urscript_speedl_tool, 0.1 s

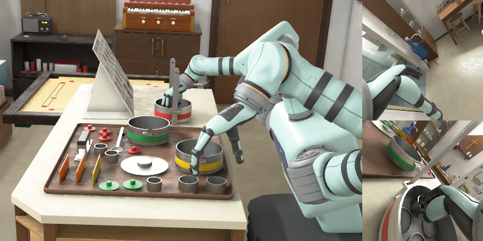R -11 608 1851, -10 99 -6, -89 -12 -43, 4, tips 13 30 104, 21 46 105, 6 46 106. L 82 372 854, 0 100 0, 86 0 52, 81, tips 13 10 103, 18 -89 104, 3 -90 105. Base. Camera 640, 2 33 95, 100 -5 0

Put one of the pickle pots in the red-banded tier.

speedl(in_tool([0.000, 0.000, 0.000, 0.00, 0.00, 0.00]), a=5) # right
rq_move(217) # right
set_thumb([0.000, -0.033, 0.000]) # right
set_index([-0.001, 0.056, -0.001]) # right
set_middle([0.001, 0.057, -0.001]) # right
speedl(in_tool([0.000, 0.000, 0.000, 0.00, 0.00, 0.00]), a=5) # left
rq_move(0) # left
set_thumb([0.000, 0.000, 0.000]) # left
set_index([0.000, 0.000, 0.000]) # left
set_middle([0.000, 0.000, 0.000]) # left
set_base([0.000, 0.000, 0.00])
